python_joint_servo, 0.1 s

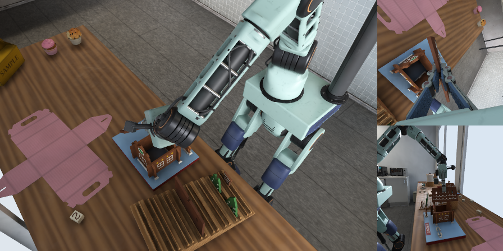R joints -20 31 -18 103 -37 64 43, 487 -134 1034, -11 -68 -72, -25 -69 68, 6. Torso joints 381. Base. Camera 727 341 1690, -40 -48 -78, -77 63 0
arm.servo_j([-0.357, 0.547, -0.311, 1.792, -0.650, 1.121, 0.746])
arm.gripper.move(0.006)
torso.move(0.381)
base.move(0.000, 0.000, 0.000)

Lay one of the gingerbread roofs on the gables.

arm.servo_j([-0.374, 0.587, -0.339, 1.935, -0.829, 0.962, 0.744])
arm.gripper.move(0.004)
